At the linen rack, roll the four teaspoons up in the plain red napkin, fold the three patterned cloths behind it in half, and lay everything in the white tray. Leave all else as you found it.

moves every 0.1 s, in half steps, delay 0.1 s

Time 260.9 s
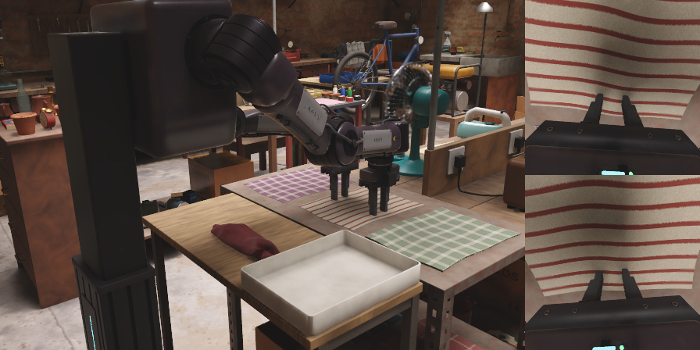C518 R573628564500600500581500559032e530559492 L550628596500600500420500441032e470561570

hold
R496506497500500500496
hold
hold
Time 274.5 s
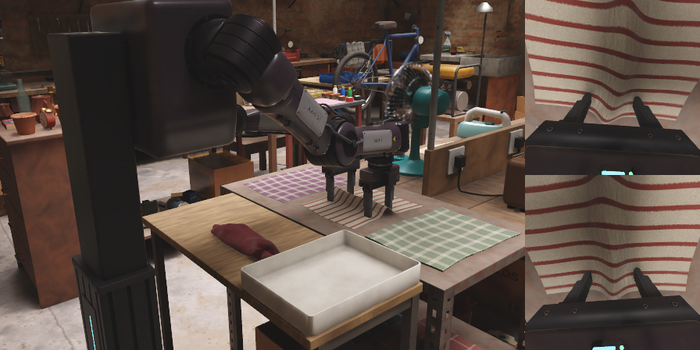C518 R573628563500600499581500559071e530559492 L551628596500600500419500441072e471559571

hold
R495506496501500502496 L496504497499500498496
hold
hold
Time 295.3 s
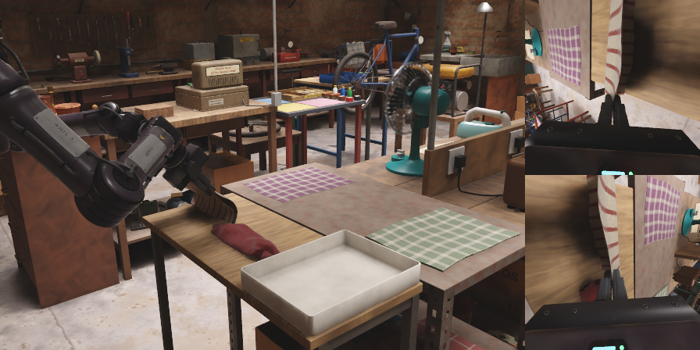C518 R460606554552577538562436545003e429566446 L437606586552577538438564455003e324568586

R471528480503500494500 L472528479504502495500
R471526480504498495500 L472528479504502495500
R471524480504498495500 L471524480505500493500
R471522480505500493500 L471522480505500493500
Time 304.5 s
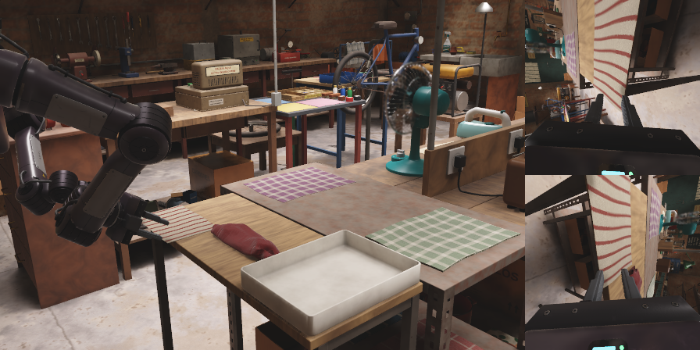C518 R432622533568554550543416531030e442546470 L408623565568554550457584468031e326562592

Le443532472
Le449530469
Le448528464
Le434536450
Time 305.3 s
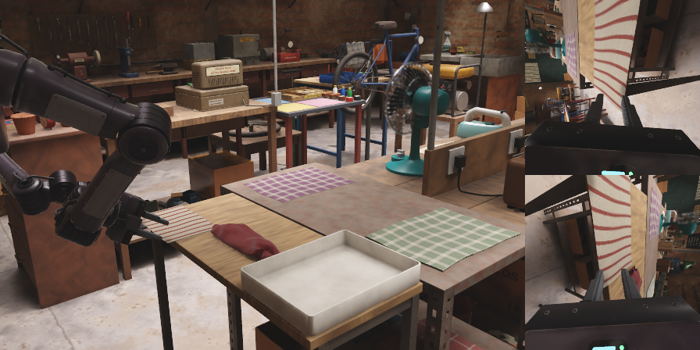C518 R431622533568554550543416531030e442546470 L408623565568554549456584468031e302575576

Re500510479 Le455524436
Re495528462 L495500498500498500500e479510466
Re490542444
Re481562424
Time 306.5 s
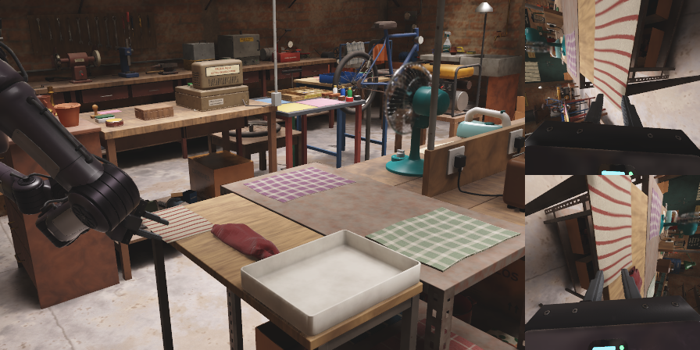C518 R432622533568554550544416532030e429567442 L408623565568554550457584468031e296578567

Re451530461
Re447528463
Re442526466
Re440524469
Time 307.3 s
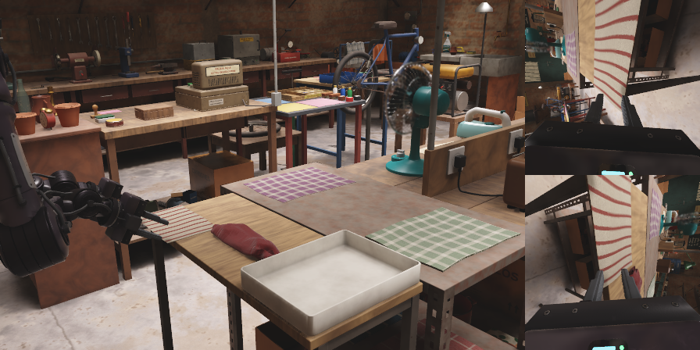C518 R431622533568554550543416532030e404578426 L408623565568554550457584468031e296578567

R466498475 L464498476
R474498482 L473498480
R491500491
hold
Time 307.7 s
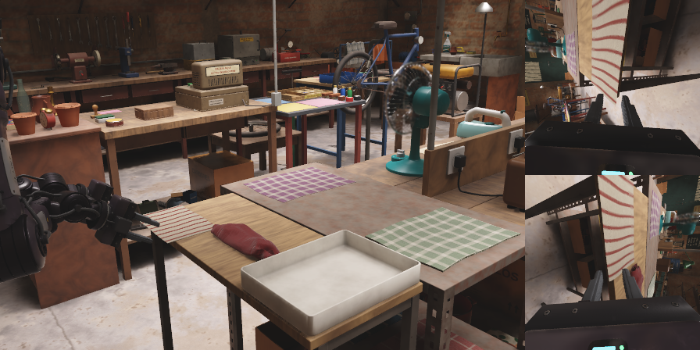C518 R426622529568553550543415531033e396579422 L403622561568553550457585469031e293578566

hold
hold
hold
hold
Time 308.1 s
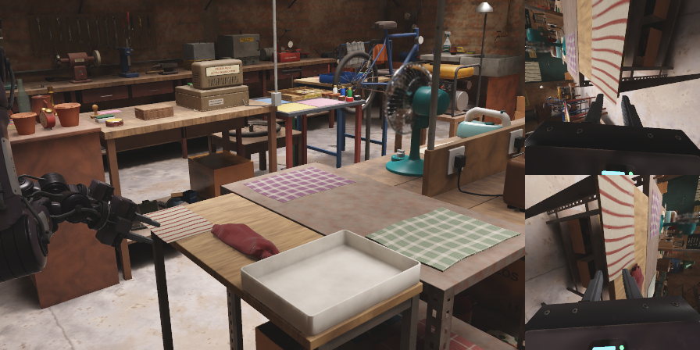C518 R427622529568554550543416532033e396579422 L404622562568553550457585469031e293578566

R500478500499500503507 L500478500497500504509
R502458504495500507515 L504458503495500507517
R506452506493500508500 L507454505493500508500
R508456507493500508519 L508456507493500508520
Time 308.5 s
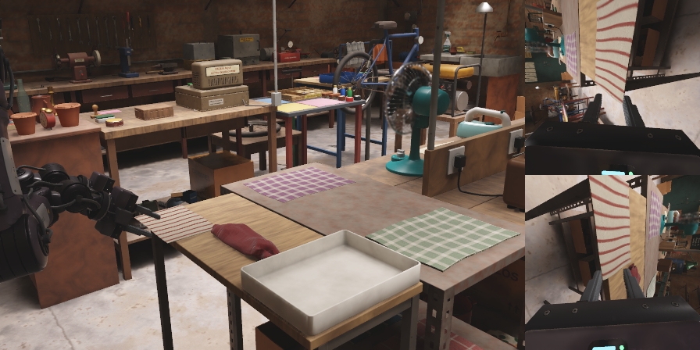C518 R427617530566557549546418534044e397579423 L404617562566557549454582466043e293578566

R510464506491500509500 L508462507494500510500
R511472508492500511505 L510472506492500511505
R515480510492500511500 L511480508491500509500
R516484512491500509505 L515484510491498509505
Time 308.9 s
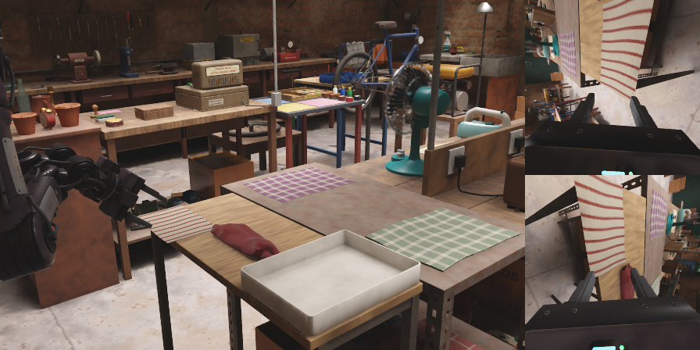C518 R430610532561565545552424539061e398580427 L407609564562565545448576462061e297579566

R517486514490498510500 L515488510491498512500
R521488513491496512505 L517488511491496512505
R525488516490496510500 L520490512490494510500
R528490519490494510505 L524490510488494511505
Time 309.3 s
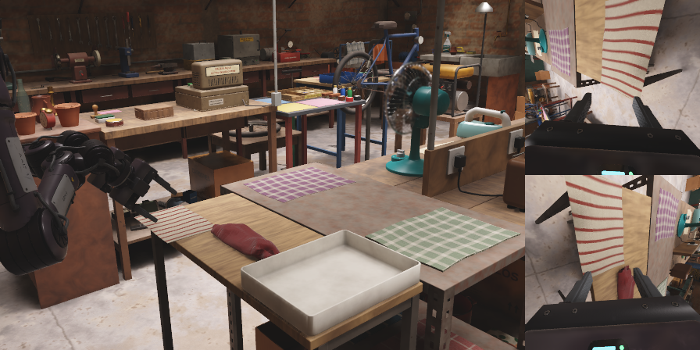C518 R434607535555573541558432545071e400581432 L411607566555573541443569455071e304580566

R530490522488492511500 L524490514488494511500e550496511
R532490521488492511504 L526490513488494511504e547492520
R537490525488492511500 L527490515488492511500e547490515
R538492527488490511505 L529490516488490511505e549494505
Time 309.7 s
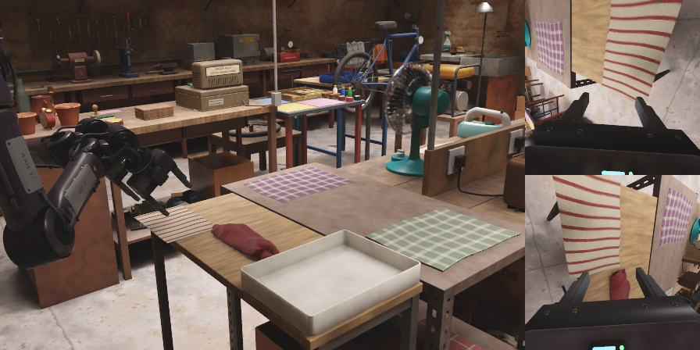C518 R442605540546581537560441554080e400582439 L417605569546581536440559446080e314580569

R542492527488488511500 L532492517488488511500
R545494528488488511505 L535492517486486512505
R548494533488488511500 L535494517486486512500
R551494534487486514505 L537494518486486512505
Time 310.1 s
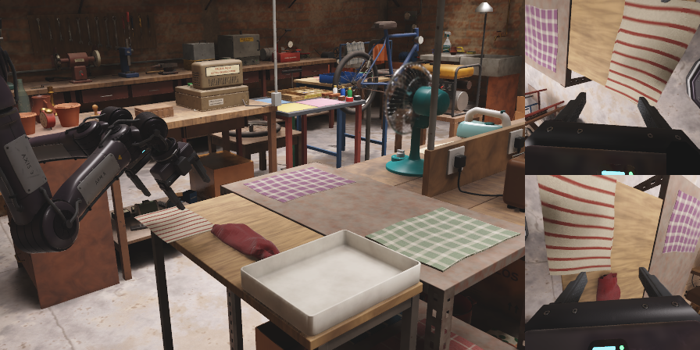C518 R452604547535588532560453565090e396584454 L424604574535588532441547435090e326578570

R553494535487484514500 L538494520489486513500
R554494536489484513505 L541494521489484513505
R558496539489484513500 L542496522487484514500
R555496538489484513500 L541496521489484513500
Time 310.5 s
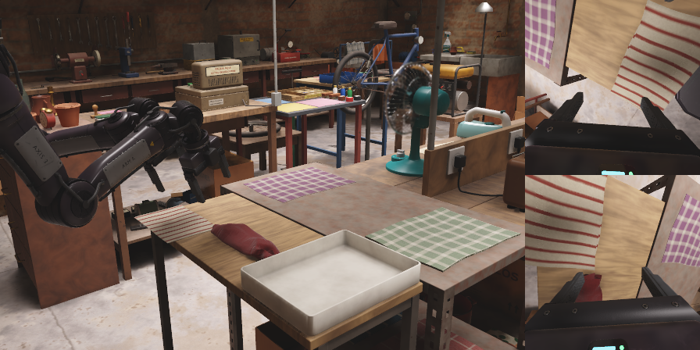C518 R465603556521594526555466576100e399579472 L434603579522594526445534424100e340575567

R533496523493490508500 L525496512493490508500
hold
hold
L494496497
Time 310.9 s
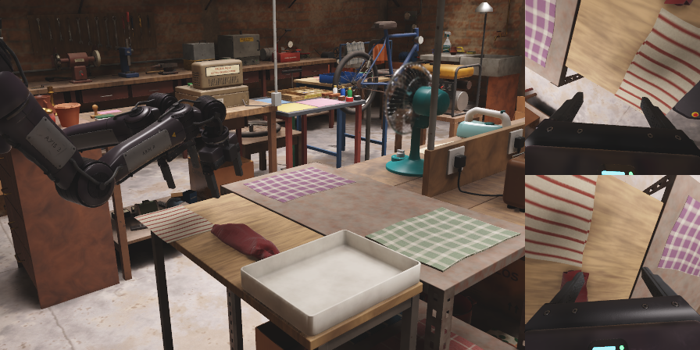C518 R471603560515596523552473581100e405572483 L438603581515596523448527419100e349571564

hold
hold
R503500501 L503500501
hold
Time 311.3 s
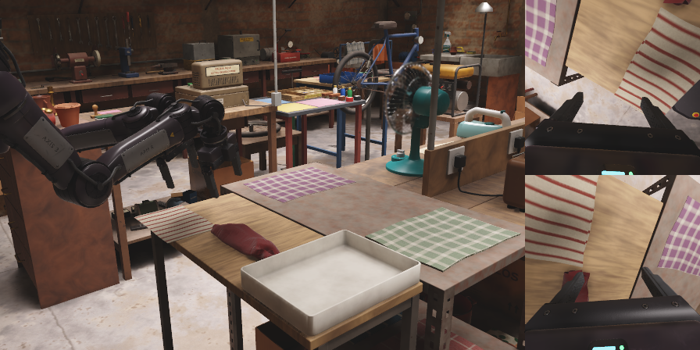C518 R471603560515596523552473581100e405572482 L438603581515596523448527419100e349571564

hold
R497498499
hold
hold
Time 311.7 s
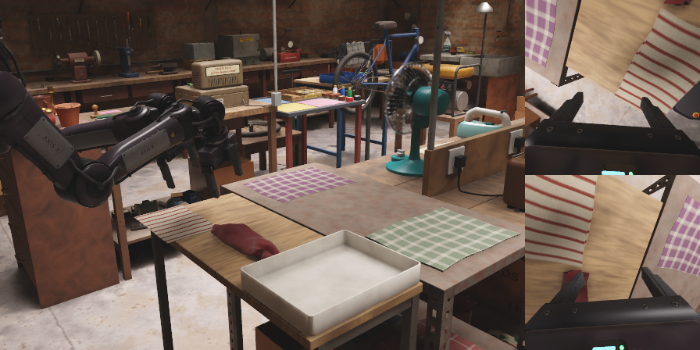C518 R471603560515596523552473581100e405572483 L438603581515596523448527419100e349571564

B502499499
B507495496
B514489492
B522484488
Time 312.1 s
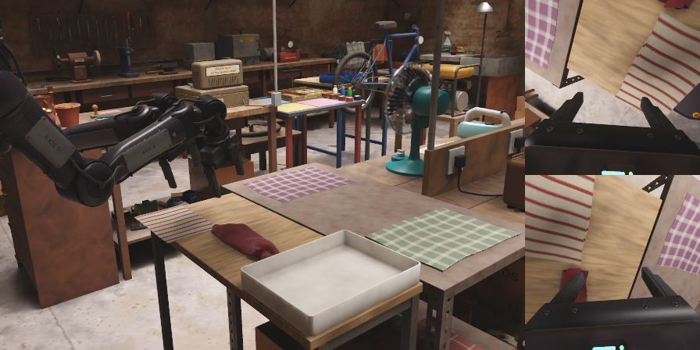C518 R473603559516596523553472580100e406572482 L441603581516596523447528420100e351571564

B529479485
B535475481
B539471479
B542469477
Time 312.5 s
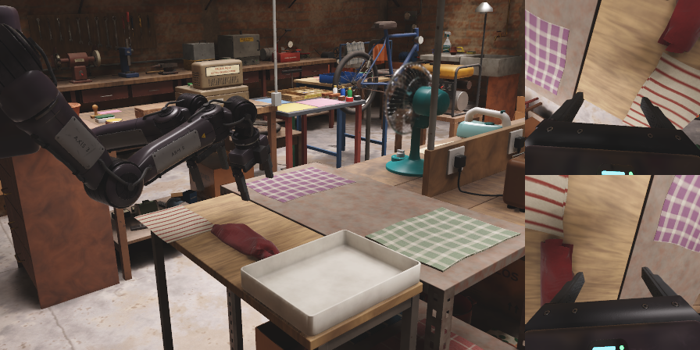C518 R495603552517596522557473577100e421572479 L463603575517596522443527422100e370571562

B544467476
B545467475
B544468476
B542469477
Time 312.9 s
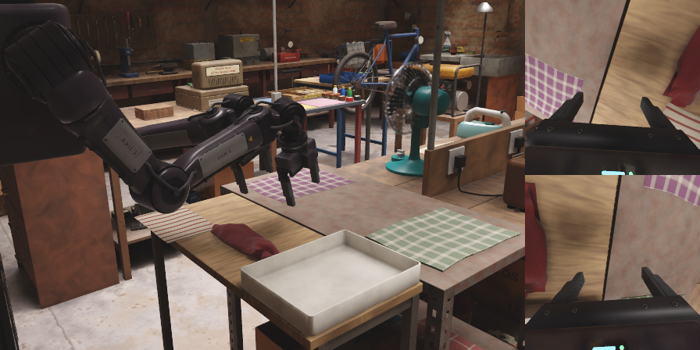C518 R524603539518596521563473573100e445572472 L494603564518596521437527427100e400571559

B539471478
B535474481
B529478484
B523483487
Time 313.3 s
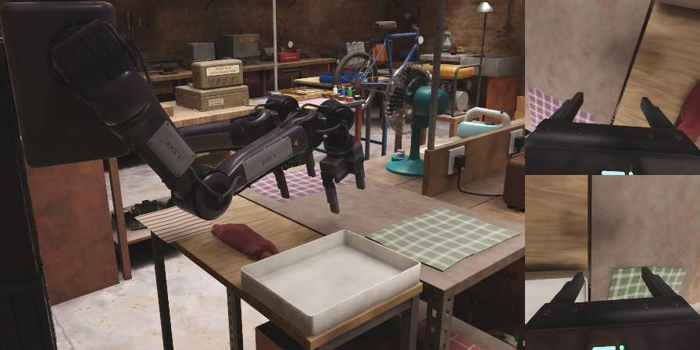C518 R548603526519596520567473569100e466572464 L520604553519596520433527431100e427571554

B516488491
B509494495
B504498498
B507499497
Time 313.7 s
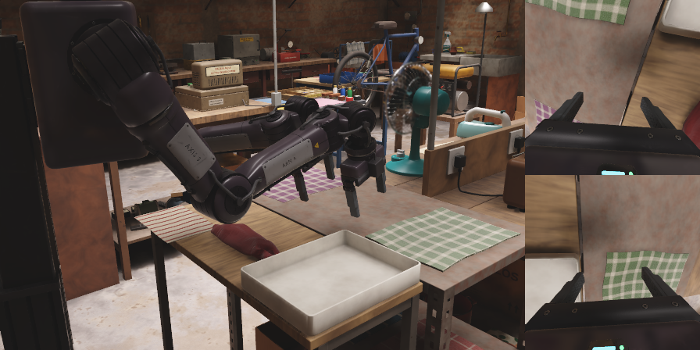C518 R557604520520596519569473567100e474572459 L530604548520596519431527433100e438571552

B515498493
L504502500 B524496489
B531494486
B537493483
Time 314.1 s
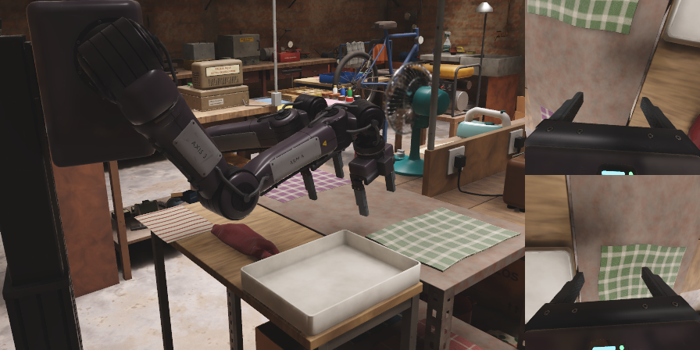C518 R565603519521596518570472565100e480572460 L538603547521596518430528434100e446571552

B541493481
B543493480
B543492479
B542492480
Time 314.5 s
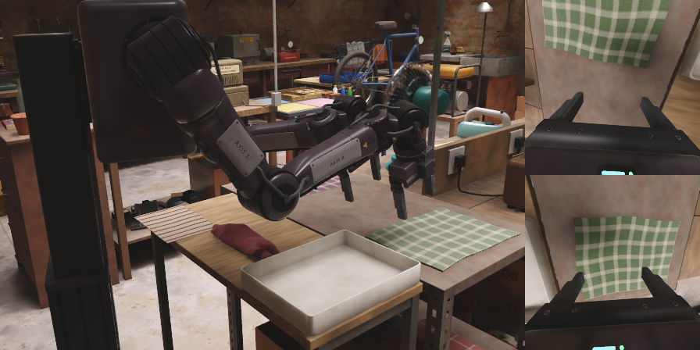C518 R586603513521596517574473561100e497572460 L561604543521596517426527439100e468571553

B540493481
B536494483
B529495486
B522496490
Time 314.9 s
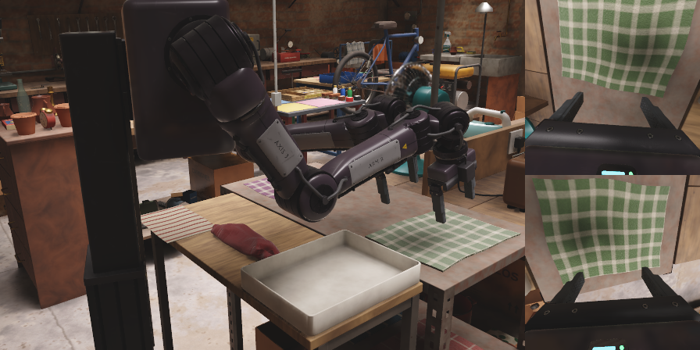C518 R605604506522596516578473557100e513572458 L582604538522596516422527443100e490571554

B515497493
B507499497
hold
hold
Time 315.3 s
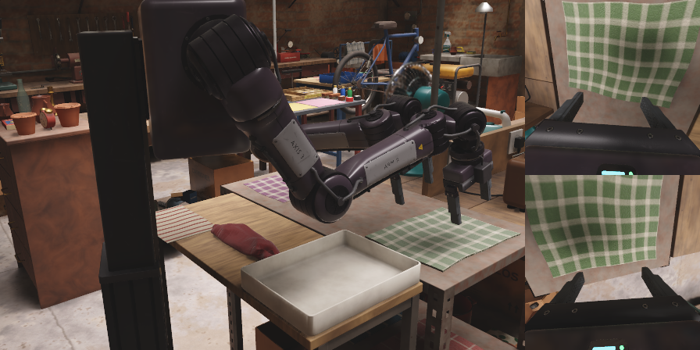C518 R611603504522596516579473555100e520572457 L588604536522596516421527444100e499571554

hold
hold
hold
hold
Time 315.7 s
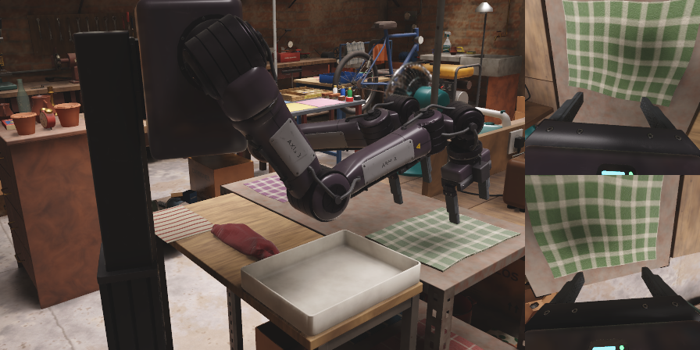C518 R610603504523596516579473555100e520572457 L587603536523596516422528444100e498571553

hold
hold
hold
R499522507495500507500 L502520508495500507500
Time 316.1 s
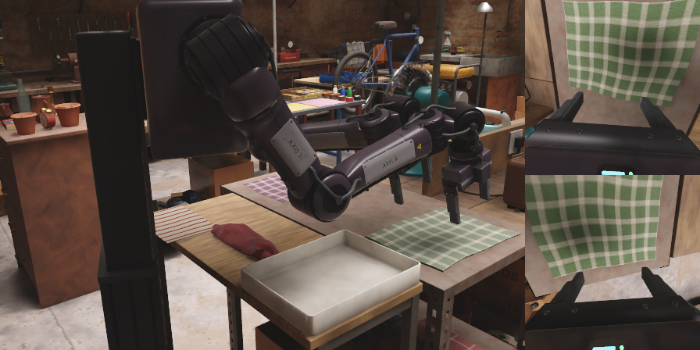C518 R610603504523596516579473555100e520572457 L588603536523596516422527444100e498571553

R503544514492498514500 L505542518492498514500
R507548517490498515500 L505550518490498515500
R503544514489498513500 L504546516490498515500
R500538509491498512500 L501540511492500511500
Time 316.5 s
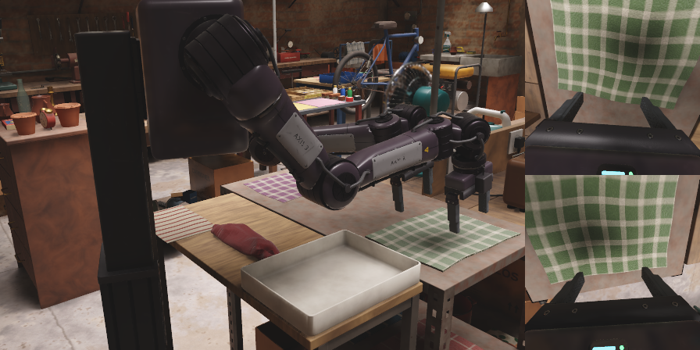C518 R612612507513599509580484558100e524568461 L589612540513599509420516442100e499572547

R498534505494500510500 L501532506493500508500
R499528503493500508500 L500530504493500508500
R501526502493500508500 L502526504493500508500
R503524501495500507500 L502524504495500507500
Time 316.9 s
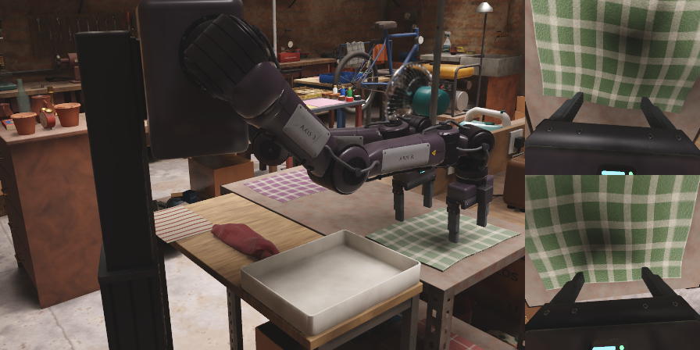C518 R612620509505600503581494559100e529562464 L590620541505600503419506441100e501570541

R501522502497500506500 L501520502497500506500
R498518501497500504500 L498518501497500504500
R497514499496500502500 L497514499497500504500
R495510498498500501500 L497510499
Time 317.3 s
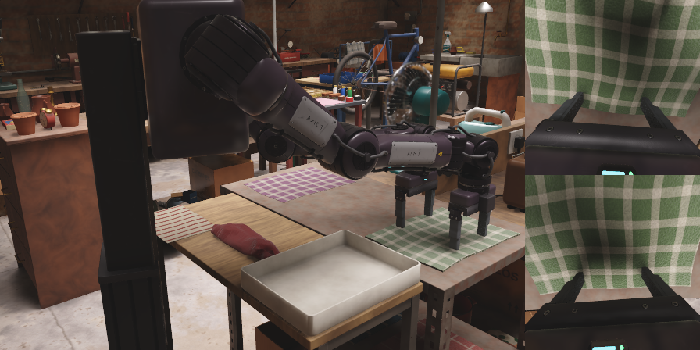C518 R613626509500600500581500559100e533556467 L590626542500600500419500441100e503568539

R496506497 L498508501
R494506497 L498506501
R496504497 L497504499
R496506497 L496504500
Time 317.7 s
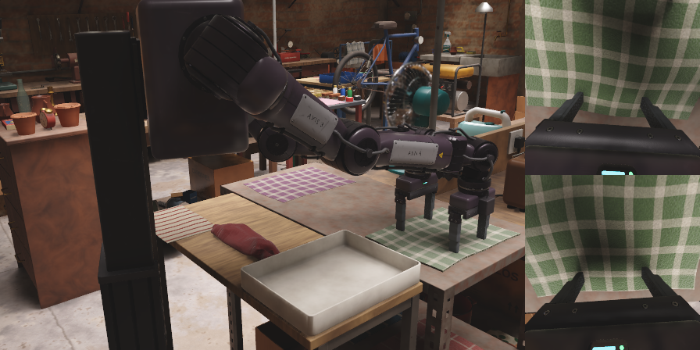C518 R613627510500600500581500559100e534554468 L591627542500600500419500441100e504567538

L497506499
R495506496
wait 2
R496506497500500500494 L496504502500500500494
hold
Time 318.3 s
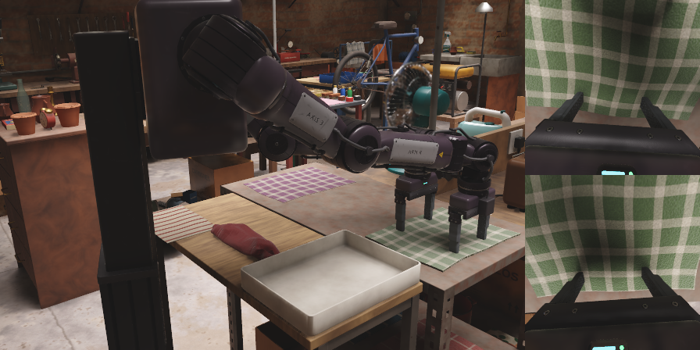C518 R613627510500600500581500559100e535553468 L591627542500600500419500441100e504567538

R494504497
R494504497
hold
hold
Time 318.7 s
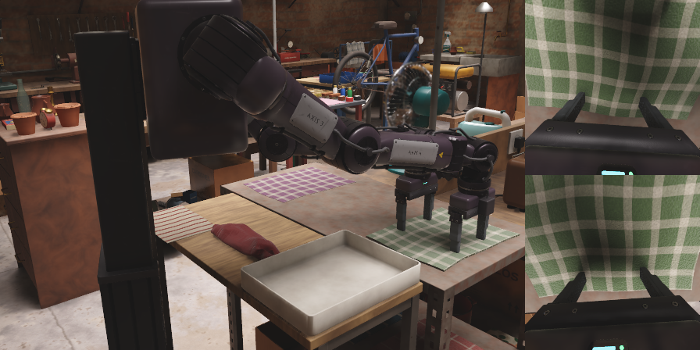C518 R613627510500600500581500559094e535554468 L591627542500600500419500441094e504567538

R495504496501500502495 L497504499500500500494
hold
hold
hold
R496504497500500500494 L496504500500500500495
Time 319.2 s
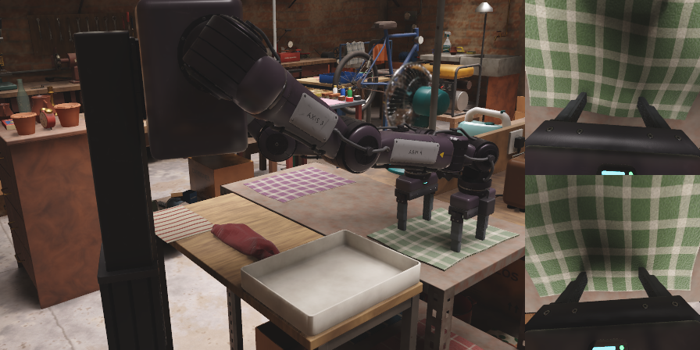C518 R613627510500600500581500559089e535553468 L591627542500600500419500441088e504567538

hold
hold
hold
R494504497500500500494 L496504502500498500494
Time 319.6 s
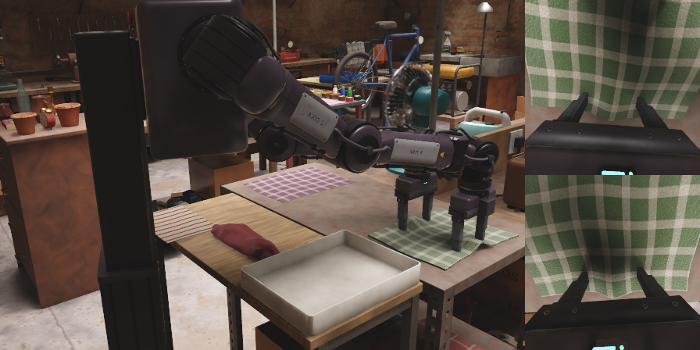C518 R613627510500600500581500559083e535553468 L591627541500600500419500441083e504567538

hold
hold
hold
R494504497498500501495 L496504500501500502495
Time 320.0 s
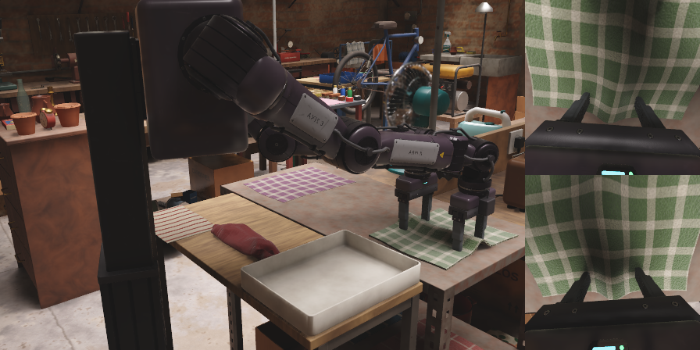C518 R613627510500600501581500559077e535554468 L591627542500600499419500441077e504567538

hold
hold
hold
R495504496500500500494 L496504502500500500494
hold
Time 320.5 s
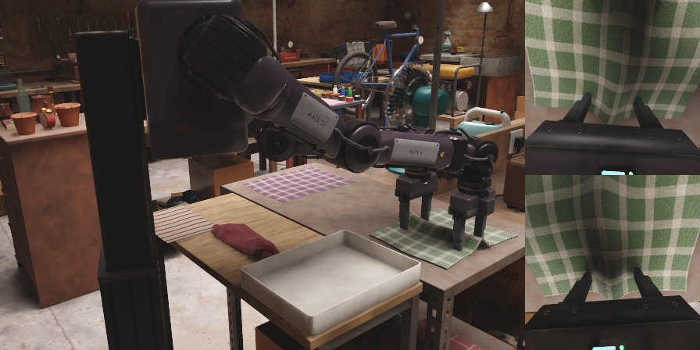C518 R613627510500600500581500559072e535553468 L591627541500600500419500441073e504567538

hold
hold
R494504497500500500495 L496504500500500500494
hold
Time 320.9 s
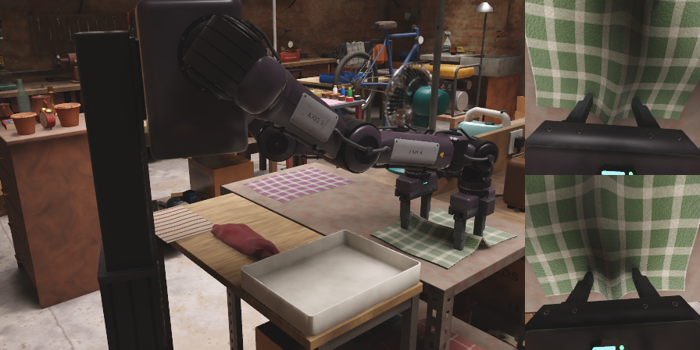C518 R613627510500600500581500559062e535553468 L591627542500600500419500441061e504567538

hold
hold
R495504496500500500494 L496504500500500500495
hold
hold
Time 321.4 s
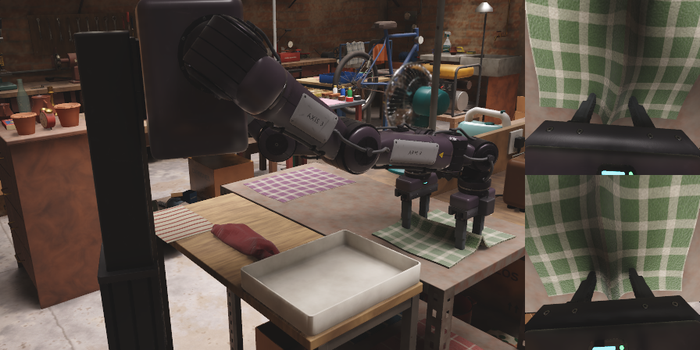C518 R613627510500600500580500559056e535554468 L591627541500600499419500441056e504567538

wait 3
R496504497500502500491 L496504502501500502490
L496504502501500502490
L496504500500500500490
hold
